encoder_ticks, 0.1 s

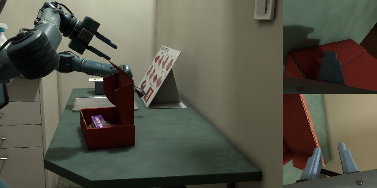R joints 109 23 -72 111 58 -95 -16, 494 -16 1097, 83 14 -53, 53 9 85, 32. L joints 88 39 -93 73 -42 63 -145, 553 97 851, -4 -78 -63, 28 -61 74, 0. Torso joints 244. Base. Camera 467 -985 1185, 13 96 -23, 99 -13 1
3283,2306,1226,3311,2709,972,1866,32,3046,2494,987,2881,1571,2763,394,0,244,0,0,2048

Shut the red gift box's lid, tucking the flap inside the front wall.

3299,2231,1240,3164,2795,954,1802,32,3046,2494,987,2882,1571,2763,394,0,244,0,0,2048
